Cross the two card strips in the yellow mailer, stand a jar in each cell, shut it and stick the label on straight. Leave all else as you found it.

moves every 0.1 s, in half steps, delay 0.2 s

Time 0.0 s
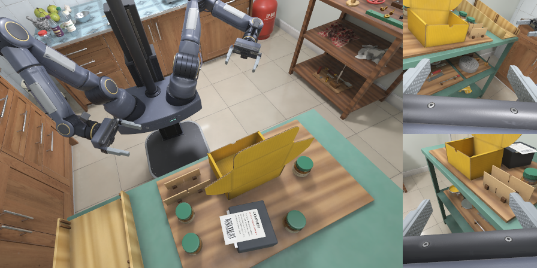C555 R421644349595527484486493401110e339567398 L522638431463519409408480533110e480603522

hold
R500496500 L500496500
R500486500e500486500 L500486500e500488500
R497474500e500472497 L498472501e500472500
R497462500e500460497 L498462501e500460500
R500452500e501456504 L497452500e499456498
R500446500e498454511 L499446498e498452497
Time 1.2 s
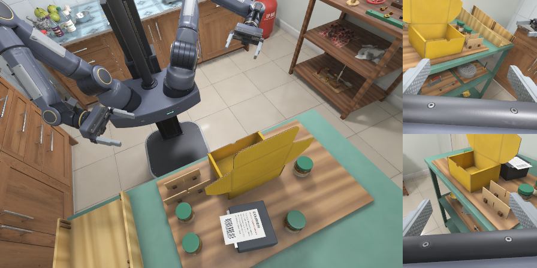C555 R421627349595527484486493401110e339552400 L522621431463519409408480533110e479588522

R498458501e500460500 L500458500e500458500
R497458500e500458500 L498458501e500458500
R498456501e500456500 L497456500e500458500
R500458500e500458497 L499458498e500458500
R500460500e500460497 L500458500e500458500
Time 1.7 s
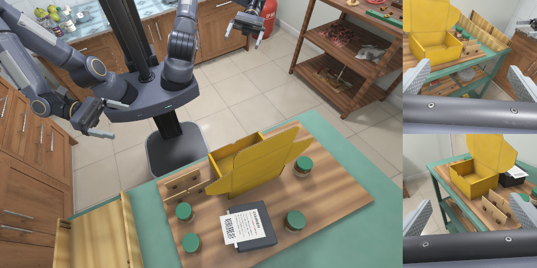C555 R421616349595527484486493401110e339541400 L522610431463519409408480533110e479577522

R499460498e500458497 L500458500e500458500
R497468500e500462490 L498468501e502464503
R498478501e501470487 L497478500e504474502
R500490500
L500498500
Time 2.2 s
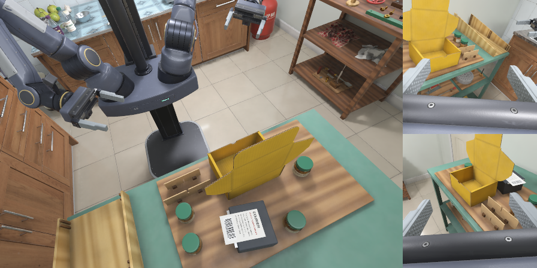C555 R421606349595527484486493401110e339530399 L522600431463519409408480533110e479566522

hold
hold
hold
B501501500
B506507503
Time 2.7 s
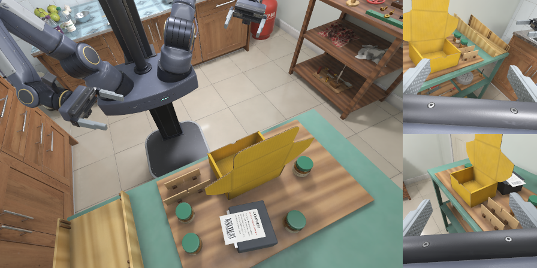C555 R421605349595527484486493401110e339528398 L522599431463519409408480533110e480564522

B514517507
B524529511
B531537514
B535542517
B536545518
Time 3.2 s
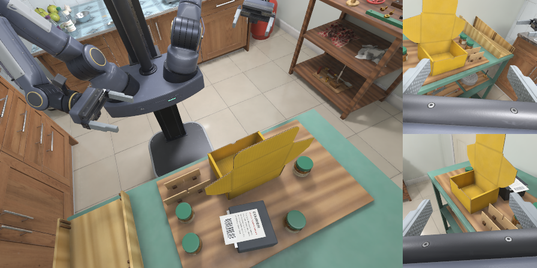C555 R433605345596526487488493401110e349528394 L533599430466519408407480530110e486564520

B536545517
B533541515
B527533513
B519522509
B509510504
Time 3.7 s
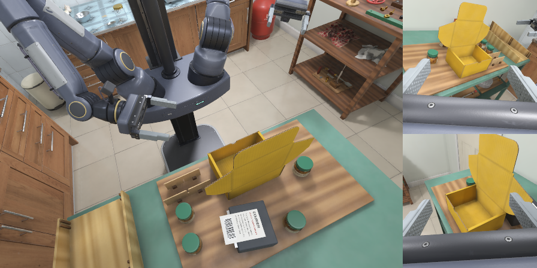C555 R469605336596527493494493400110e380528380 L563600427471519406405480525110e510564515

hold
hold
hold
hold
hold
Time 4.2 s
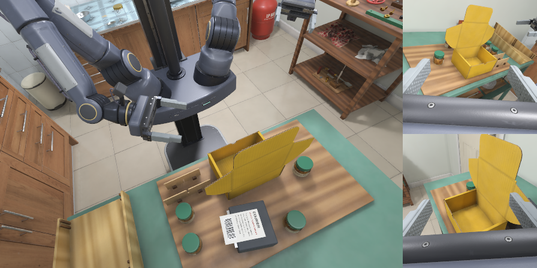C555 R474605335596526494495493400110e388528377 L567599427472519406405480524110e516564513

hold
hold
R488498479503494508460 L479506481505506494460
R477500457504486517460 L457514460512514486460
R468514437504478527460 L438520441519520482460
R462530429503476535460 L429524430522524479500e510462473
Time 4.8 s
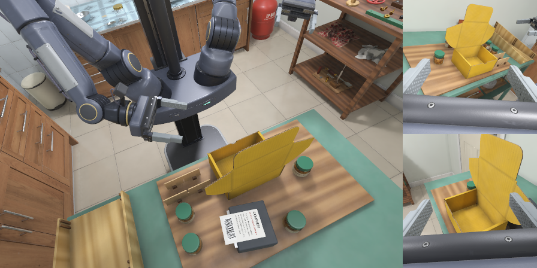C555 R474605333596529496497494400110e388528376 L566600425471521406405481525110e516564513

R459550428500476539460 L425526428523526477500e515460470
R462568436496476540460 L425526428523526477460e521456463
R466586445494476541460 L425526428524526475460e527452454
R468596451492478540500 L425526428524526475460e531450446
R472596461489480537500 L427524431523526477465e535450439
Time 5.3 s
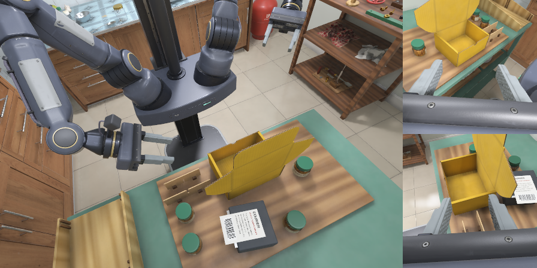C555 R464615316581556515520497402044e392533362 L548606407459545421410493543069e520553505

R475596464488482535500 L424524431523526477500e539446423
R479580471491486529500 L427524431521526478500e540444411
R483558480493490522500 L429524430521524478500e535444397
R491530491496494512500 L429524430518524480500
R497508500 L430524432515522482500
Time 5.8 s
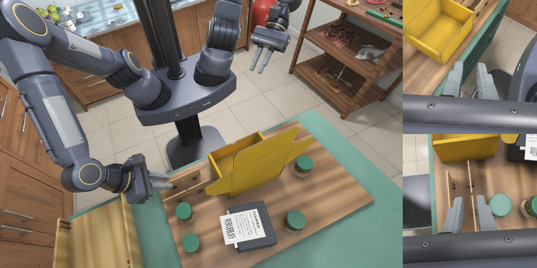C555 R457641304555581522538499408019e402541346 L528614387455570445422500563019e529538486

L429526430512520486500
L430528429510518490500
L429530428507516493500
L431532426504514495500
L431532426499512498500
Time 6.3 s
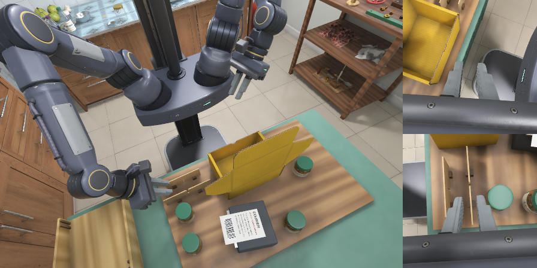C555 R456645303550584522541500409019e405543344 L509622368458584466437500578019e532526451

L431532426498512501500
L431534426498512504500
L431536426498510504500
L431534426495510503500
L431534426495510503500
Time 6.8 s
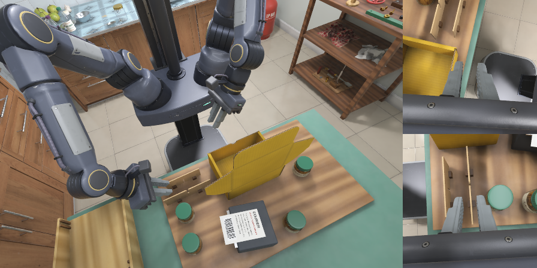C555 R456645303550584522541500409019e404543344 L490632348455585473448499585019e523526419

L433534425498510504500
L435532428498510504500
L446526440497508502500
L459518456497506502500
L480508475
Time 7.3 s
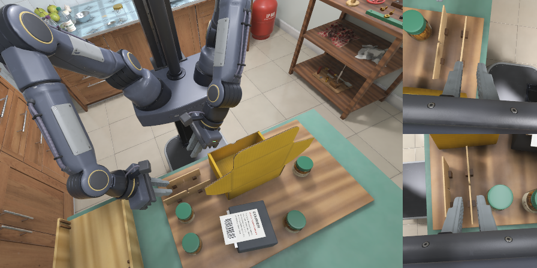C555 R456645303550584522541500409019e404543344 L471642329451584477457499590019e515535394

hold
L503498500498500501500
hold
R501498502 L501498502
hold
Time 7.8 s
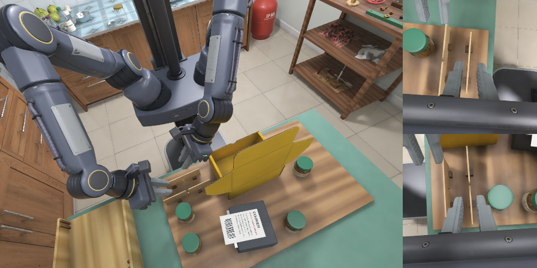C555 R456645303550584522541500409019e404543344 L466645322449583478460500591019e512540388

hold
R501498504
L501496504
hold
R502496503
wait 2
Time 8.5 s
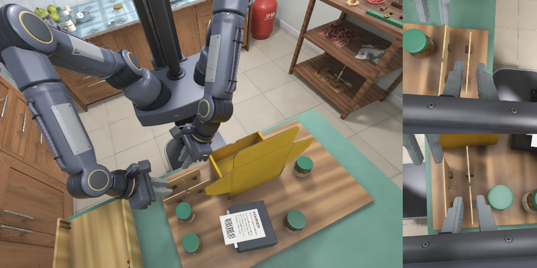C555 R456645303550584522541500409019e404543344 L466644323449583478460500591019e512539388

R500522503 L502522503
R500548503 L502548503
R501566502 L503566500
R501570502 L501570502
R501562502 L501562502
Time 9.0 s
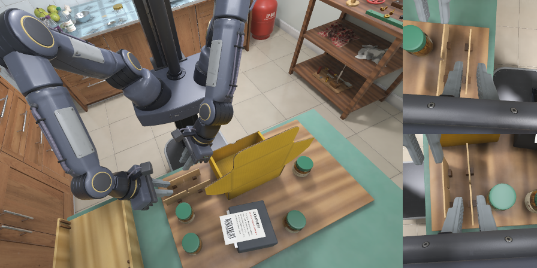C555 R456649303550584522541500409019e405545342 L466649323449583478460500591019e513542385

R502550503 L502552503
R500542503 L501542502
R500536503 L500536503
R501520502 L500518503
L502504503
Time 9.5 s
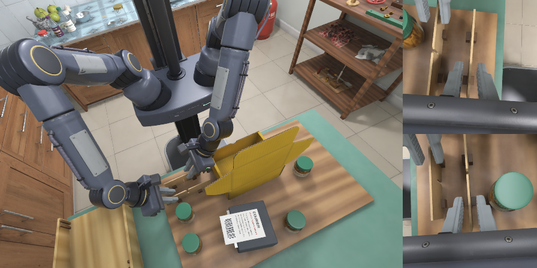C555 R456667303550584522541500409019e406555332 L466667322449583478460500591019e517554374

hold
hold
R500498503500500500481 L500498503500500500481
hold
hold
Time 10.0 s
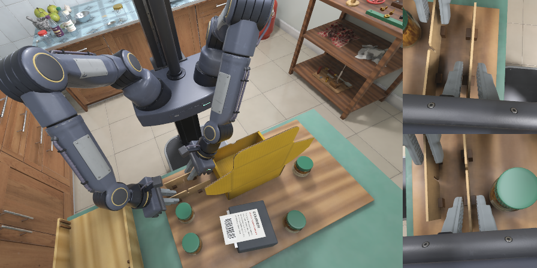C555 R456668303550584522541500409019e406556332 L466668323449583478460500591019e518555374

hold
hold
hold
L501494502
L501470502
L501442502
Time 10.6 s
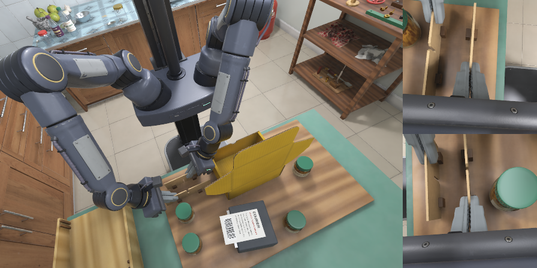C555 R456668303550584522541500409002e406556332 L466668323449583478460500591002e518554374

L501420504
L502406503498498501500
L511400505498488501500
L522408511500478500500
L533428516500466500500
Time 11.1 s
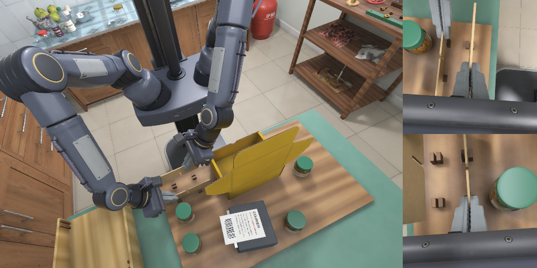C555 R456668303550584522541500409002e406556332 L467649323449583476458500591002e514543384

L540448516500458500500
L543462516500456500500
L546468517500454500500
L547472518500454500500
R501494502 L546476517502456499500
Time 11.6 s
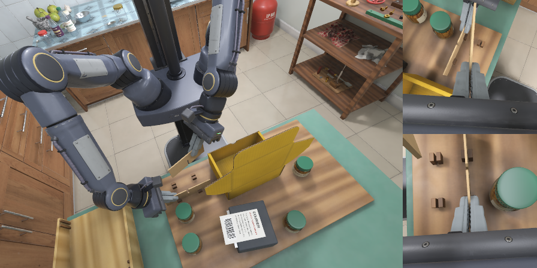C555 R456668303550584522541500409002e406556332 L476634326460583460429500571002e512530402

R501472502 L548480515502456499500
R501446502 L549482514499454498500
R501424502 L550486516499454498500
R503412505 L550490516500454500500
R514410510 L550494516500454500500
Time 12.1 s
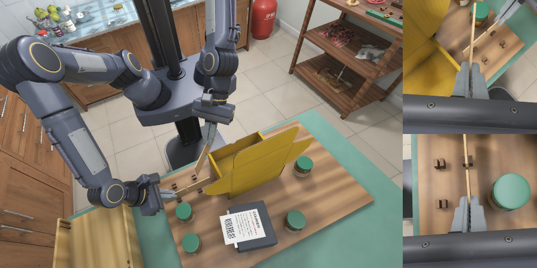C555 R456661303550584522541500409002e406552335 L489628330480583447406500535002e504525416

R533418516 L552496515502454499500
R561448528 L552498515502454499500
R585480538 L552498515499454498500
R596498542 L553500516499454498500
R598500546 L552500518500456500500e409532496
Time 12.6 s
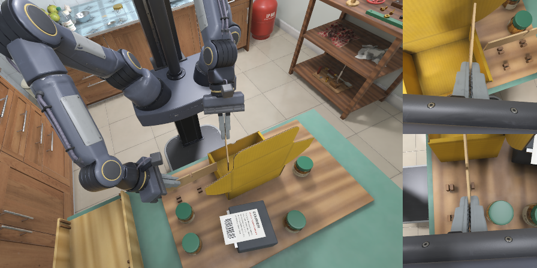C555 R466642307550584522541500409002e407541346 L503627334503583444400499493002e488525422

R596500545 L542498514500464500500e413538491
R597500544 L532496511499470498500e426538489
R593500542 L517498507500484500500e460522492
R590500541
R575500533 L502500503500500500500
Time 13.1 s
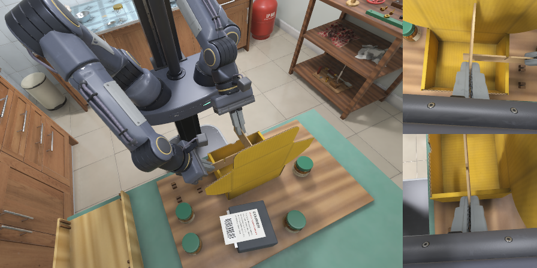C555 R492643319550584522541500409002e420541346 L514626337522583448408500460002e467533422

R558500527
R530498515
R507498507
hold
hold
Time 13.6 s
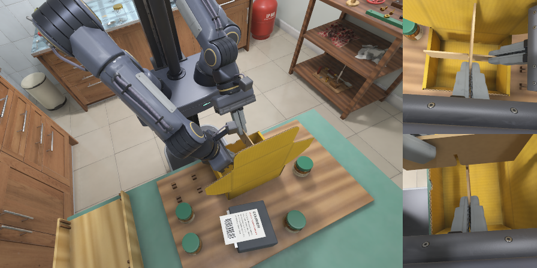C555 R507643326550584522541500409002e430542347 L514627337522583449409499459002e465534421

hold
hold
hold
L500502503
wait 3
R498524501 L500518497e501506480
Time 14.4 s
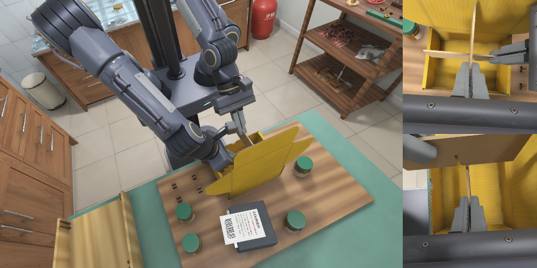C555 R507643326550584522541500409002e430542347 L514627337522583449409499459002e465533421

R498548501 L503538493e505510462
R500564500 L503550490502500499500e519504455
R501566502 L503550493e539496455
R500568503 L502554499e560488453
R498564501498502501500 L501556502e587484451
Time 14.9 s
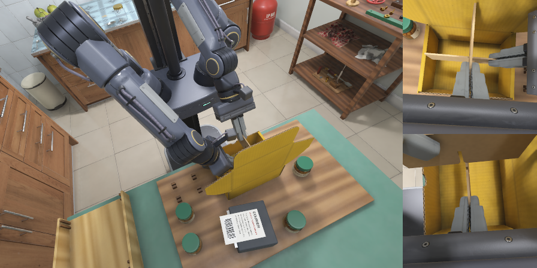C555 R507652325550584522541500409002e432546343 L515634336523583449409500459002e467535415

R501552502 L500558503
R501534502 L501552504
R500516503 L500538503
L497528502
L495522503
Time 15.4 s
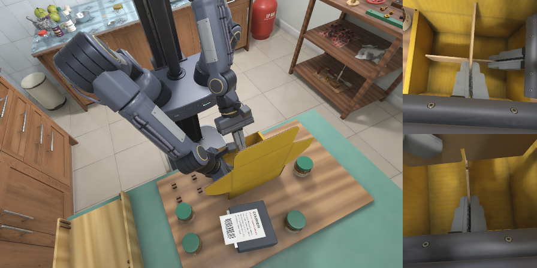C555 R507667325550584522540500408002e435555336 L515649335523583449409501459002e492532401

L497524502
L500530500
L501536502
L500538503
L500538503
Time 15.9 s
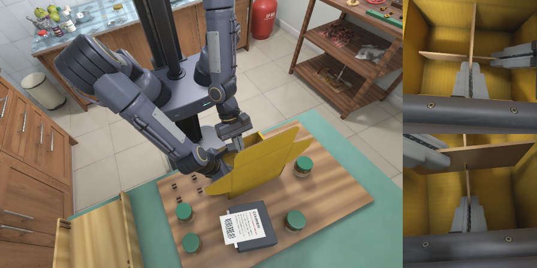C555 R507668325550584522540500408002e435556335 L515657335523583449409500459002e502535393

L500534503
L500526503e523522474
L500512503e517514486
L500504503e507504495
Le500502500
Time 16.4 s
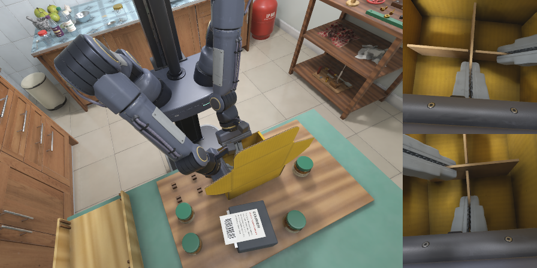C555 R507668325550584522540500408002e435556335 L515667335523583449409500459002e509542384

hold
R500500500500500500517 L500498503500500500517
hold
hold
hold
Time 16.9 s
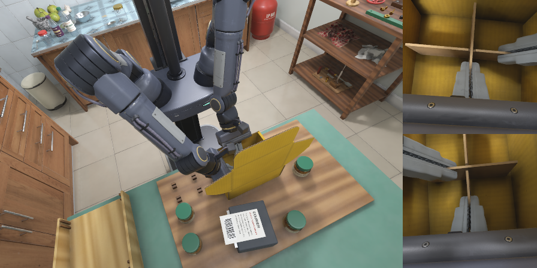C555 R507668325550584522540500408002e435556335 L515667335523583449409500459002e510543384

hold
hold
R500494503 L500496503
R498480504 L500480503
R497462502 L498462504
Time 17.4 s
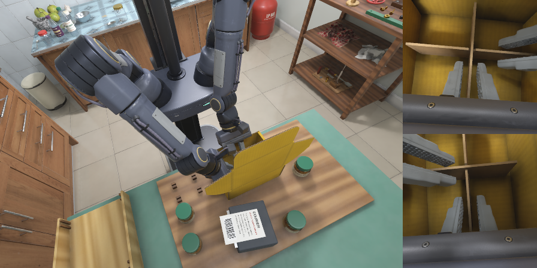C555 R507668325550584522540500408019e435556335 L515667335523583449409500459019e510543384

R496446501 L497446507
R493438500 L497438510
R488434496 L495434513e450456567
R484432494 L493434517
R484440494 L493442517
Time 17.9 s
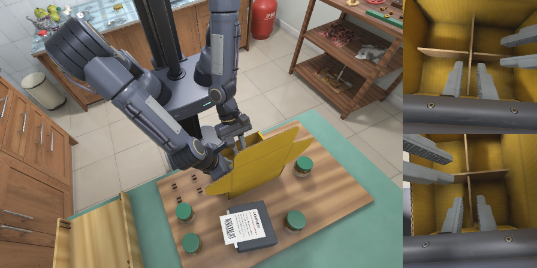C555 R506657325550584522540500408019e433549341 L514657336523583449409500459019e505535394

R488456496 L495456513e453482551
R493478497 L497476507e477492526
R498492501 Le495498506
L501500502
hold
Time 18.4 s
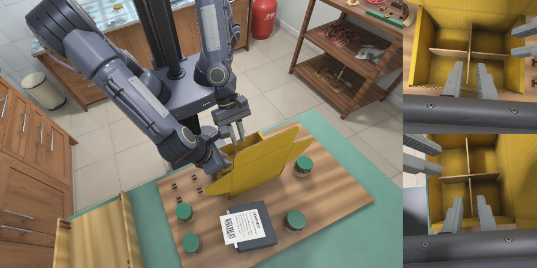C555 R502644323550584522540500408019e428542347 L513644340522583449409500460019e493528409

R496498501500500500540 L502498503500500500540
R476496490499506498540 L523496505500506500540
R451492479500512497540 L549494507500514500540e578490503
R428486468500516497540 L575490509498522501540e628490515
R415484460500520497538 L588486507496526501540
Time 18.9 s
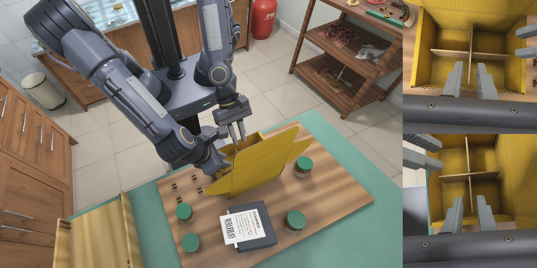C555 R500644322550584521538500408019e426541347 L515643340522583449408500461019e495527410

R413486453500522497500 L592486509496526501531
R422488452500520497500 L585488506497526500500
R435492450500518497500 L576492503497524500500
R455496453500516497500 L560496502497520500500
R467500457500514497500 L549498500499518498500
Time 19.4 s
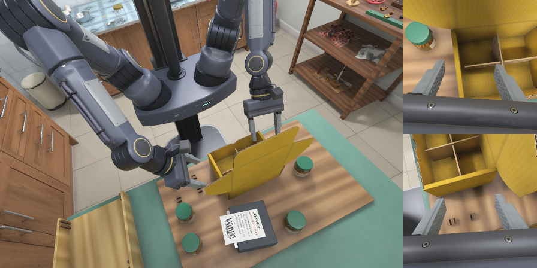C555 R479640311556582512521500402070e412538349 L537641341509582443402499483070e528527418

R469500456500514497500 L547500497499518498500
R469504439500516497500 L553504492497522500500
R472508415500520497500 L565506488496530501500e571536511
R479514397500524497500 L572510481496534501500e573544503
R487516399499524496500 L568514479497534502500
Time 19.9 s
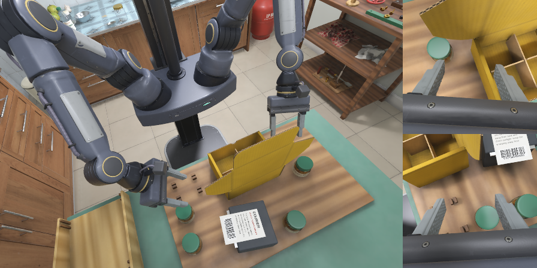C555 R469640297559580504507500400070e408541346 L551641340499581441400500502070e544532423

R490514409498520497500 L559514480497532502500
R490510431499516498500 L543512482497526500500
R494504457499510498500 L526508489497516500500
hold
R500498500 L500498503
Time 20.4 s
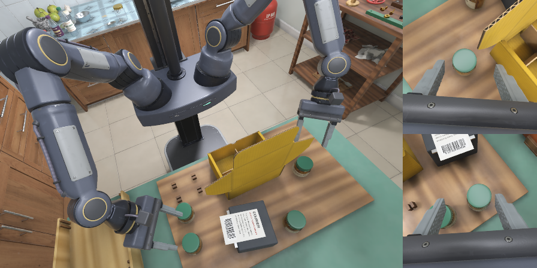C555 R465644272561579493488500401070e410551336 L568644334480579442405500532070e559543421

hold
hold
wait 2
L497498500
hold
hold
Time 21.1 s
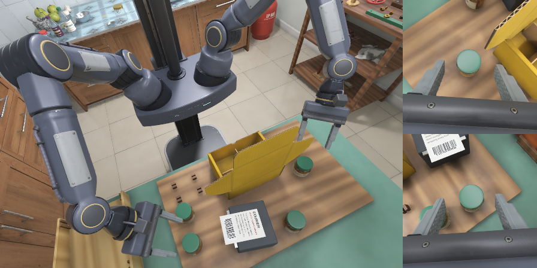C555 R466645269561579491486500401070e410552335 L570645334479579442406500534070e560544421

hold
R506516501 L497518495
R516536498500502500500 L492538486
R522552497 L491552477500502500500
R524558495 L490556475
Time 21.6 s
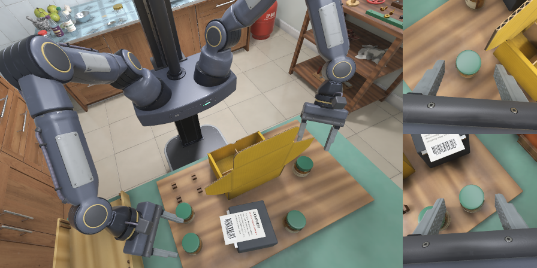C555 R466647269561579491486500401070e411552334 L569647333479579442406500534070e561545420

R520554498 L491554480
R514546500 L492548486
R510536500 L494538492
R506530501 L498528497
R501516502 L497516500
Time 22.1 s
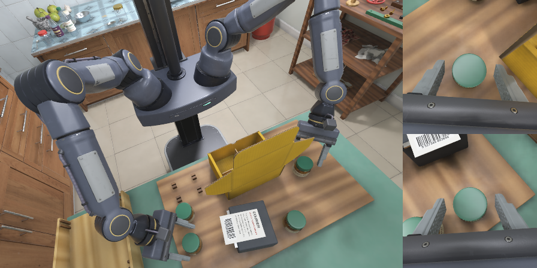C555 R472661268561579491486500401070e414561328 L567662327478579442406500535070e567555412

L498504501
R500498503
hold
hold
hold
R498498501500500500470 L498498501500500500470
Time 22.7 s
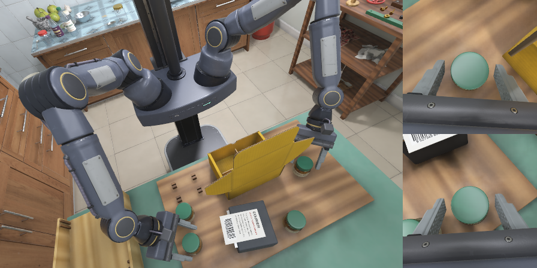C555 R473665268561579491486500401070e415564326 L567665326478579442406500535070e569559410

hold
hold
hold
hold
hold
hold
